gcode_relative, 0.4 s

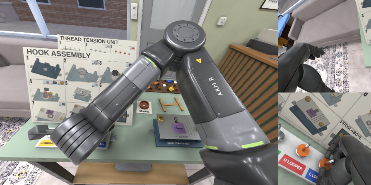R 385 -34 23, 1 3 -100, 89 -46 0, 11, tips 17 27 107, 18 64 107, 6 44 66, -10 42 59, -22 40 54. L 419 370 312, 0 0 -100, -100 0 0, 96, tips 15 12 123, 21 -106 124, 4 -106 125, -13 -107 122, -28 -104 102. Base. Head -29 32. Camera 152 -42 416, 65 -41 -64, -48 -88 8

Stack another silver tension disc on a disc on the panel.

T1 G91 G1 X0.0 Y0.0 Z0.0 A0.0 B0.0 C0.0 S8.0
T1 M100 (thumb) 0.1 -0.5 -0.9
T1 M100 (index) -0.5 1.3 0.2
T1 M100 (middle) -0.1 0.0 1.6
T1 M100 (little) 0.7 0.0 1.1
